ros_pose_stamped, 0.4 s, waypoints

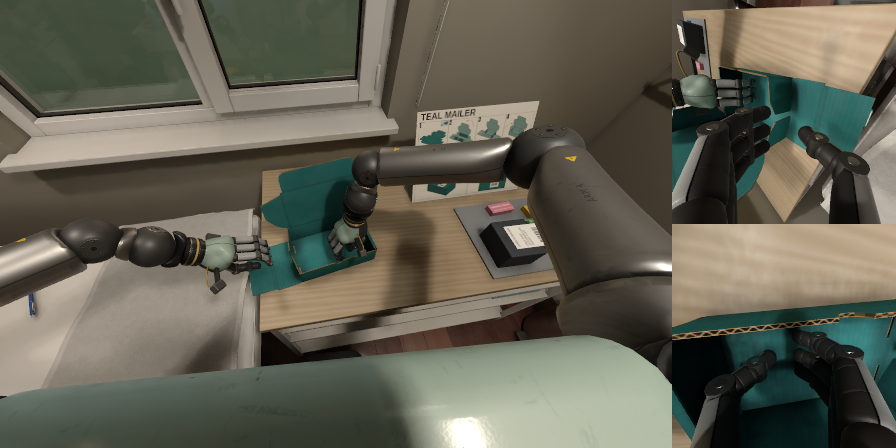R 477 -65 23, -4 13 -99, -25 96 14, 19, tips 0 -18 145, 23 18 147, 0 18 147, -23 19 147. L 416 167 112, 17 -68 -72, -18 69 -70, 32, tips 0 26 145, 23 -24 147, 0 -24 147, -23 -23 147. Base. Head -5 55. Camera 126 -5 672, 57 -5 -82, -9 -100 0
right_pose: {position: {x: 0.4773, y: -0.0650, z: 0.0231}, orientation: {x: 0.129, y: -0.989, z: -0.067, w: 0.011}}
right_gripper: {position: 0.0187}
right_thumb: {thumb_x: 0.0000, thumb_y: -0.0181, thumb_z: 0.1445}
right_index: {index_x: 0.0230, index_y: 0.0181, index_z: 0.1469}
right_middle: {middle_x: 0.0000, middle_y: 0.0183, middle_z: 0.1466}
right_ring: {ring_x: -0.0230, ring_y: 0.0185, ring_z: 0.1466}
left_pose: {position: {x: 0.4157, y: 0.1669, z: 0.1121}, orientation: {x: -0.118, y: 0.919, z: -0.374, w: 0.045}}
left_gripper: {position: 0.0317}
left_thumb: {thumb_x: 0.0000, thumb_y: 0.0258, thumb_z: 0.1454}
left_index: {index_x: 0.0230, index_y: -0.0238, index_z: 0.1467}
left_middle: {middle_x: 0.0000, middle_y: -0.0235, middle_z: 0.1468}
left_ring: {ring_x: -0.0230, ring_y: -0.0234, ring_z: 0.1466}
base: {forward: 0.0000, left: 0.0000, turn_left: 0.000}
head: {pan: -0.087, tilt: 0.961}

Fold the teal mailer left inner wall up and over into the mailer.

right_pose: {position: {x: 0.4775, y: -0.0651, z: 0.0121}, orientation: {x: 0.130, y: -0.989, z: -0.068, w: 0.009}}
right_gripper: {position: 0.0212}
right_thumb: {thumb_x: 0.0000, thumb_y: -0.0203, thumb_z: 0.1454}
right_index: {index_x: 0.0230, index_y: 0.0188, index_z: 0.1461}
right_middle: {middle_x: 0.0000, middle_y: 0.0181, middle_z: 0.1468}
right_ring: {ring_x: -0.0230, ring_y: 0.0180, ring_z: 0.1470}
left_pose: {position: {x: 0.4004, y: 0.2272, z: 0.0489}, orientation: {x: -0.116, y: 0.907, z: -0.402, w: 0.047}}
left_gripper: {position: 0.0316}
left_thumb: {thumb_x: 0.0000, thumb_y: 0.0261, thumb_z: 0.1452}
left_index: {index_x: 0.0230, index_y: -0.0238, index_z: 0.1466}
left_middle: {middle_x: 0.0000, middle_y: -0.0241, middle_z: 0.1468}
left_ring: {ring_x: -0.0230, ring_y: -0.0235, ring_z: 0.1466}
base: {forward: -0.0001, left: 0.0001, turn_left: 0.000}
head: {pan: -0.085, tilt: 0.961}
